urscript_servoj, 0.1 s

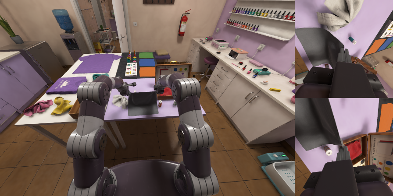R joints -5 41 2 80 3 25 -89, 657 -132 958, 50 7 -86, 86 0 51, 2. L joints -4 40 5 80 18 26 78, 652 114 957, 49 -17 -86, 87 1 49, 2. Torso joints 642. Base. Camera 25 -5 1520, 70 -4 -71, -6 -100 0
servoj([-0.0862, 0.7230, 0.0422, 1.3986, 0.0578, 0.4429, -1.5483]) # right
rq_move(250) # right
servoj([-0.0746, 0.7007, 0.0824, 1.3885, 0.3101, 0.4602, 1.3631]) # left
rq_move(250) # left
set_torso([0.642])
set_base([0.000, 0.000, 0.0000])

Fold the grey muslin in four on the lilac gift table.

servoj([-0.0864, 0.7188, 0.0571, 1.4189, 0.0633, 0.4219, -1.5530]) # right
rq_move(255) # right
servoj([-0.0758, 0.6908, 0.1004, 1.4158, 0.3259, 0.4355, 1.3464]) # left
rq_move(251) # left
set_base([0.000, 0.000, 0.0001])
